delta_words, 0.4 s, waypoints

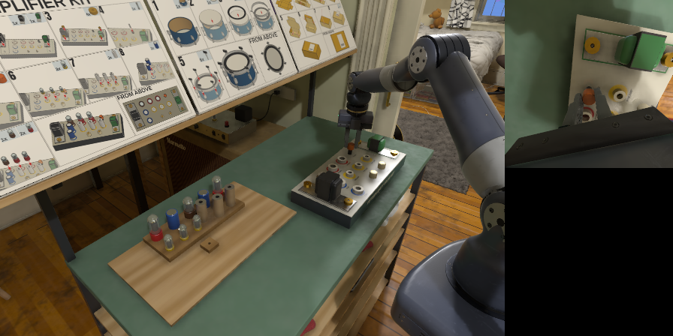R 341 556 1018, 0 100 0, 97 0 -25, 23. Base. Camera 647, -1 54 84, 100 2 0

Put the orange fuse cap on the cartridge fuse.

R left 1 down 1 near 1 cw 52 close 13 B500500500
